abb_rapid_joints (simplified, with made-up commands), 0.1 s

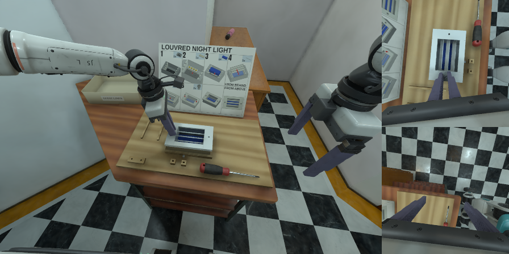R joints 120 63 -113 118 -77 87 -33, 390 -283 959, 0 0 -100, -100 8 0, 123. L joints 107 30 -118 92 -69 59 152, 502 98 882, 3 -22 -98, -99 -15 0, 14. Torso joints 332. Base. Head 4 48. Camera 149 5 1299, 67 4 -74, 6 -100 0
T_ROB_R: MoveAbsJ [119.9,62.8,-113.3,118.2,-76.6,87.1,-32.9], v10, fine, tool0;
T_ROB_R: g_MoveTo 122.9;
T_ROB_L: MoveAbsJ [106.7,29.9,-117.8,92.1,-69.2,59.5,152.0], v10, fine, tool0;
T_ROB_L: g_MoveTo 13.6;
Set_torso [332.2];
Set_base [0.0,0.0,0.0];
Set_head [3.6,48.1];

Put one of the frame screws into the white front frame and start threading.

T_ROB_L: MoveAbsJ [109.0,22.4,-120.6,88.5,-69.3,65.1,163.5], v300, fine, tool0;
